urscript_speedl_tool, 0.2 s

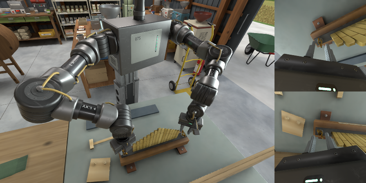R -50 641 262, 0 100 0, 80 0 60, 32. L 292 640 373, 0 100 0, -93 0 36, 32. Base. Camera 769, 2 67 74, 100 -3 0

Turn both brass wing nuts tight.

speedl(in_tool([0.000, -0.007, 0.062, 0.00, 0.00, 0.12]), a=5) # right
rq_move(181) # right
speedl(in_tool([-0.004, -0.006, 0.061, 0.00, 0.00, -0.80]), a=5) # left
rq_move(181) # left
set_base([0.000, 0.000, 0.00])
